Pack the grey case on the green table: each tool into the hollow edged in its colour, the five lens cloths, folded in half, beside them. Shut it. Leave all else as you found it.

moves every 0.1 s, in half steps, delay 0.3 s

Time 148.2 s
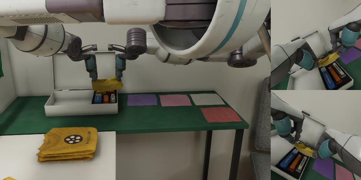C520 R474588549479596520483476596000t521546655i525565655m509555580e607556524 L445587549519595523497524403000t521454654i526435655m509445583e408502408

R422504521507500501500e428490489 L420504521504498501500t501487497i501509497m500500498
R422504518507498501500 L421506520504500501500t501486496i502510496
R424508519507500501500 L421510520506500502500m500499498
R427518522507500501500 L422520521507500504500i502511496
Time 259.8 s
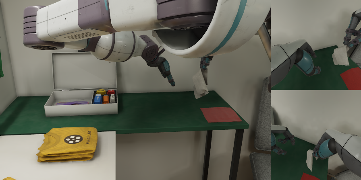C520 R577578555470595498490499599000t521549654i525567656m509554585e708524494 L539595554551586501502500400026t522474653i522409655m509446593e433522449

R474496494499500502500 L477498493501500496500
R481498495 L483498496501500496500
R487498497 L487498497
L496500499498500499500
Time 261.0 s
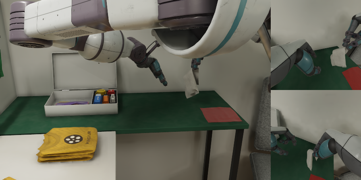C520 R570577553469595497490500599000t521549654i525567656m509554585e702532499 L533594553556583501502500400026t522474653i522409655m509446593e428519444

R495492503500502500500 L491494495503494497500
R489486504500504500500 L485492490504490495500
R486482504500504500500 L482492487504486495500
R481478507502504501500 L479488485505484494500
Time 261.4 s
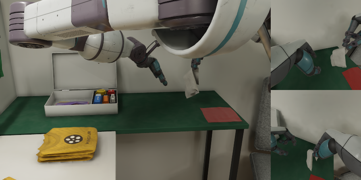C520 R569576554469595497490500600000t521549654i525567656m509554585e701532499 L532593552556583503504501400026t522474653i522409655m509446593e427520442

R479476509502506501500 L476484482506480492500
R477472509503508500500 L473482480509478492500
R473466511503508500500e465510526 L470482477509474492500e484554435
R471464512503508500500 L467482477511474491500e487552434
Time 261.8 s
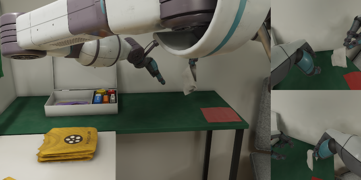C520 R565571556468595499494499600000t521549654i525567656m509554585e697535502 L527590549559579514517504402026t522474653i522409655m509446593e423528433

R471464512503508500500 L467478477511474491500e490552434
R473470511502510501500 L468484476509472489500e493554437
R470468511503510503500 L470480477509472489500
R465470510504508501500 L470480477511474491500
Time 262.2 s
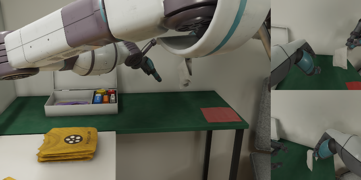C520 R559564558468595503500497600000t521549654i525567656m509554585e690537507 L520586545560574530536509407026t522474653i522409655m509446593e421539419

R464472509503508500500 L470482477511474491500
R462476508503508500500 L471482478509472489500
R459478505504508501500 L474484481509472489500
R458482504504510501500 L480484483511474491500e513540469
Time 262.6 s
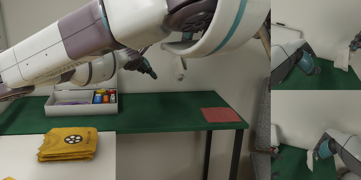C520 R554558560467594507506495600000t521549654i525567656m509554585e680540513 L514582541558568545551512415026t522474653i522409655m509446593e420548408

R456484502503510503500 L487486484511474491500e516538477
R456488502504508501500 L489486488509472492500
R455488501504508501500 L493488489509472492500
R456490500503508500500 L495490491509474489500
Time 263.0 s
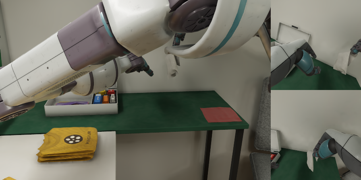C520 R544554561466593511513493599000t521549654i525567656m509554585e669544518 L509577538552559562569513429026t522474653i522409655m509446593e423556400

R456490500502508501500e444504521 L496490492509474489500
R455488501503508503500 L498488493511472491500
R457488501504508501500 L501488493509474492500
R474494499 L504496495505484494500e522526508
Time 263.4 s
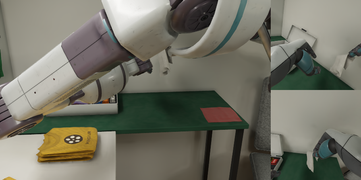C520 R536552562467593514518491598000t521549654i525567656m509554585e657546522 L507575537544553573581512443026t522474653i522409655m509446593e428565398

hold
L502500501
R500500500 L502500501
hold
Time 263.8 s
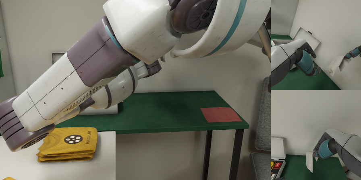C520 R530550562467593517522490597000t521549654i525567656m509554585e649547525 L507573536537548580588511453026t522474653i522409655m509446593e433571399

hold
hold
hold
hold
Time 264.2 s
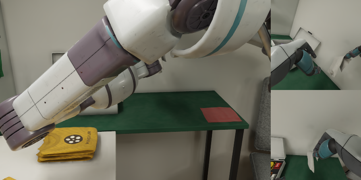C520 R530550562467593517522490597000t521549654i525567656m509554585e649547525 L507573536537548580588511453026t522474653i522409655m509446593e433571399

R482496500502502501500 L501496498504488498500
R463492500502506501500 L503492497508478494500
R453490500502508501500 L505492494509474489500
R453486503504508501500 L503490497509472489500e547542519
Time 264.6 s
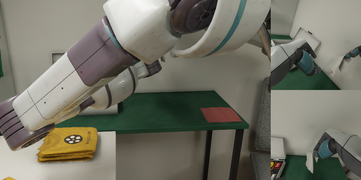C520 R529550562466592518522489597000t521549654i525567656m509554585e648547525 L507573536535547581589511456026t522474653i522409655m509446593e434572399

R455486501504508501500 L504490495511472491500e549538523
R457488501504508501500 L505490497509472492500e550538524
R460492501503508503500 L505492497509474492500e549536523
R463490500503506503500 L506490500508478494500
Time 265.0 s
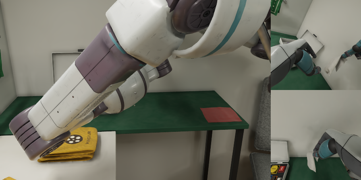C520 R519547562467592522528488595000t521549654i525567656m509554585e636547527 L507570535522539590596506474026t522474653i522409655m509446593e443581403

R469492500503506500500 L504494498505482494500
R474492499503504500500 L503494500505484494500
R482494500502504501500e479492506 L501496498504488495500
R487496500 L503496500503490497500
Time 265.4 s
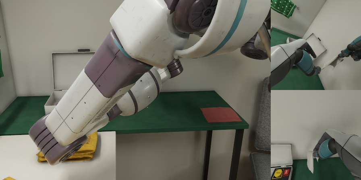C520 R512545562467591525532486594000t521549654i525567656m509554585e626547529 L507568535509533594599502489026t522474653i522409655m509446593e452587407

R494498500
R497500500
hold
hold
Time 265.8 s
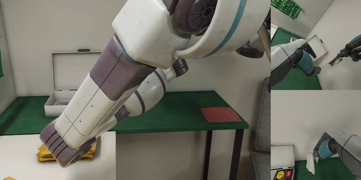C520 R509544562467591526534486593000t521549654i525567656m509554585e623546530 L507567535503531595600500496026t522474653i522409655m509446593e456590409

hold
hold
hold
hold
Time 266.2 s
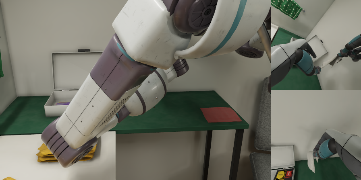C520 R509544563467591526534486593000t521549654i525567656m509554585e622546530 L507567535503531595600500497026t522474653i522409655m509446593e456590409

hold
hold
hold
hold
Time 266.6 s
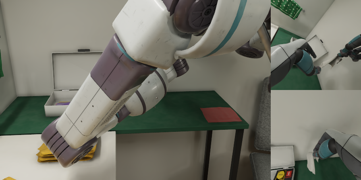C520 R509544563467591526534486593000t521549654i525567656m509554585e622546530 L507568535503531595600500497026t522474653i522409655m509446593e456590409

hold
hold
hold
hold
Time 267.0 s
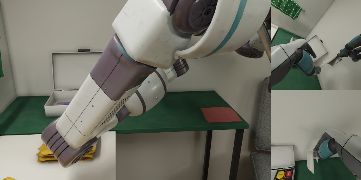C520 R509544563467591526534486593000t521549654i525567656m509554585e622546530 L507568535503531595600500497026t522474653i522409655m509446593e456590409

L499500504t500498500i500503500
L499502510t500499500
L500504516502498501500t500495500i501506499m500500498
L500506521500496500500t500499500i500501500m500500501e510498516
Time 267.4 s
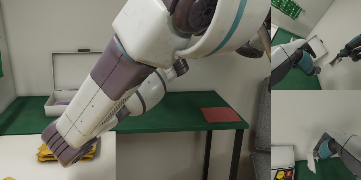C520 R509544563467591526534486593000t521549654i525567656m509554585e622546530 L507567535503531595600500497025t522473653i522411655m509446593e456590409

L501506527500496500500t500499500i500503500m500500501e510498522
L501506530500496500500i499499500e512498523
L501510530500496500500i500499500
L500504531500496500500
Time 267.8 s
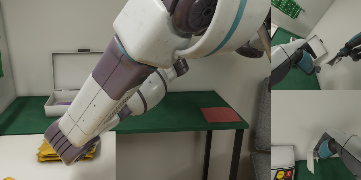C520 R509544563467591526534486593000t521549654i525567656m509554585e623546529 L507569540501531595600500499021t522471653i522414655m509446593e458589412

L498506530500496500500
L500508528500496500500
L501508530500496500500e512498523
L501506530500496500500e511496525
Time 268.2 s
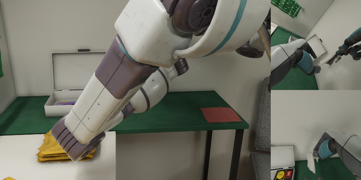C520 R509544563467591526534486593000t521549654i525567656m509554585e623546529 L507570546499531595600500501021t522471653i522413655m509446593e462590417

L500506528
L501506524500498500500
L499504517500498500500
L500502513500498500500
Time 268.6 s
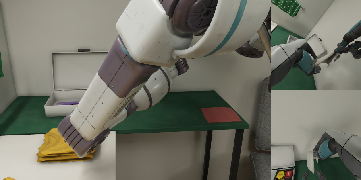C520 R509544563467591526534486593000t521549654i525567656m509554585e623546529 L507572552496531595600500504021t522471653i523412655m509446593e465590421

hold
hold
hold
Lt500499500i500501500
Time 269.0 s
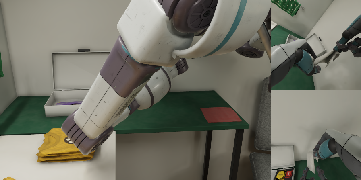C520 R509544563467591526534486593000t521549654i525567656m509554585e623546529 L507572555495531595600500505021t522471653i523412655m509446593e466590423

Lt499496500i500505500
hold
Li500505500
Lt500497500i501505500
Lt500497500i500505500
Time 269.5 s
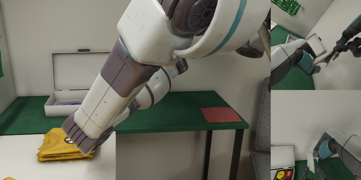C520 R509544563467591526534486593000t521549654i525567656m509554585e623546529 L507572555495531595600500505017t521468653i523416655m509446593e466590423

Lt500497500i500505500
Lt500497500i500505500
Lt500496500i501506500
Lt500496500i501506500
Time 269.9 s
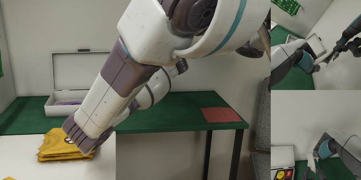C520 R509544563467591526534486593000t521549654i525567656m509554585e623546529 L507572555495531595600500505010t521465653i523422655m509446593e466590423

Lt500496500i501506500
Lt500496500i501506500
Lt500496500i501506500
Lt500496500i501506499
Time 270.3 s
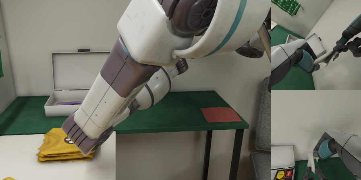C520 R509544563467591526534486593000t521549654i525567656m509554585e623546529 L507572555495531595600500505002t521460653i524429655m509446593e466590423

Lt500496500i501506499
Lt500496500i500505499
Lt500496500
Lt500494500
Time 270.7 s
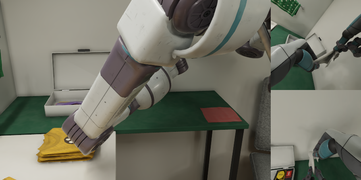C520 R509544563467591526534486593000t521549654i525567656m509554585e623546529 L507572555495531595600500505000t522456653i525436655m509446593e466590423

Lt500493500
Lt500497499i500502499
Lt501493498i501508498m500500498
Lt501489496i502512496m500501496
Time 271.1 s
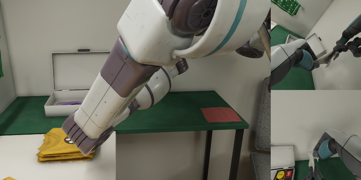C520 R509544563467591526534486593000t521549654i525567656m509554585e623546529 L507572555495531595600500505000t521454654i525435655m509446593e466590423

hold
Lm500500496
Lm500500496
Lm500500496
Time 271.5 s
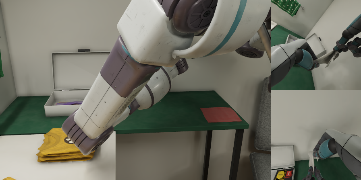C520 R509544563467591526534486593000t521549654i525567656m509554585e623546529 L507572555495531595600500505000t521454654i525435655m509447589e466590423

Lm500500496
Lm500500496
Lm500500496
R501502498 L497502500499504502500m500500496
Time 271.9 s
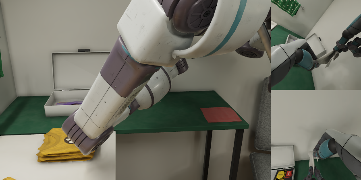C520 R509544563467591526534486593000t521549654i525567656m509554585e623546529 L507572555495531595600500505000t521454654i525435655m509446585e466590423

R503504500500498500500 L493502499496508505500m500499497
R503504500500496500500 L490502499495510506500
R504504501500494497500 L487500500494512508500m500498499e462480489
R506506500500494497500 L484502500492516509500
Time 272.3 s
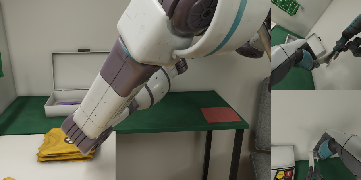C520 R509545562467591526534486593000t521549654i525567656m509554585e623546529 L506572555497532595600502503000t521454654i525435655m509446580e465589422

R506508500498494499500 L483500499491520511500m500499499
R504510498500492500500 L480502499490522512500
R506510500501490498500 L479500500490524515500
R507510498500492497500 L479502500490524515500e440460478
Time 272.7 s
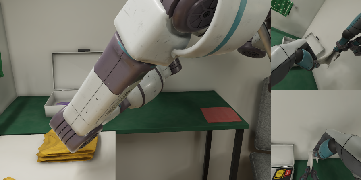C520 R510546562467591524530486594000t521549654i525567656m509554585e626546529 L504573554505537593599508492000t521454654i525435655m509444579e456585419

R506512500498492499500 L480500499488524514500e440456478
R504514498500492500500 L480500499488524514500e444456479
R506516500498490499500 L480502502488524514500e447456479
R505518497500490497500 L480502502490524512500e449454480
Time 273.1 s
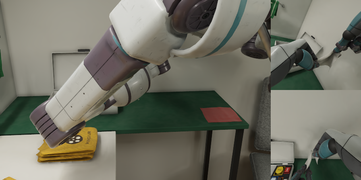C520 R511549562466592522523485596000t521549654i525567656m509554585e629547529 L500573554517546587594518472000t521454654i525435655m509444578e445577415

R506514500501492498500 L480500502490524512500
R503516497500492500500 L480502502488526514500
R503516497498492499500 L482502503488526514500
R503516497498492499500 L482500503488524514500
